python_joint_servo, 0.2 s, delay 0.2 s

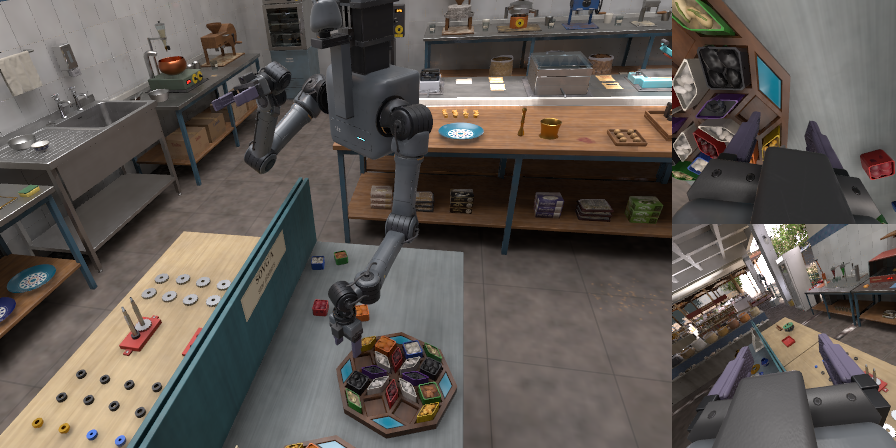R joints 55 1 -34 130 -2 -95 45, 502 -1 776, 95 30 -8, 27 -93 -26, 94. L joints 7 3 26 82 -39 -90 21, 442 388 75, 0 0 -100, 14 -99 0, 65. Torso joints 602. Base. Camera 954 1166 1143, -46 -70 -55, -80 59 -8
right.servo_j([0.967, 0.018, -0.591, 2.268, -0.027, -1.661, 0.781])
right.gripper.move(0.094)
left.servo_j([0.129, 0.060, 0.454, 1.432, -0.675, -1.573, 0.361])
left.gripper.move(0.065)
torso.move(0.602)
base.move(0.000, 0.000, 0.000)

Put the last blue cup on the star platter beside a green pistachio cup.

right.servo_j([0.967, 0.019, -0.592, 2.269, -0.027, -1.660, 0.782])
left.servo_j([-0.031, -0.039, 0.311, 1.636, -0.714, -1.605, 0.380])
